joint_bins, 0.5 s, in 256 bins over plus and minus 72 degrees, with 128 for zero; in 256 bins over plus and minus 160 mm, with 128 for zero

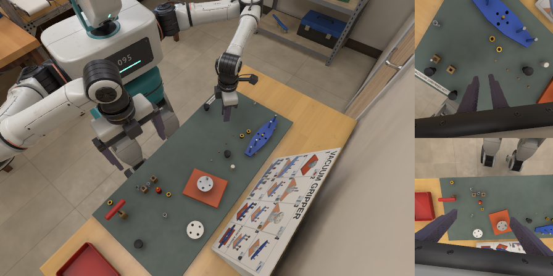R joints 112 32 -79 95 -68 109 -111, 419 -135 298, 0 0 -100, 0 100 0, 128. L joints 101 55 -100 119 -85 86 -60, 395 225 102, 1 -1 -100, 83 -55 1, 24. Torso joints 337. Base. Camera 774 -196 863, -39 33 -86, 67 74 -2

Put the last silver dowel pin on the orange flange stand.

128 128 128 128 128 128 128 255 128 169 127 145 123 132 83 47 127 128 128 128
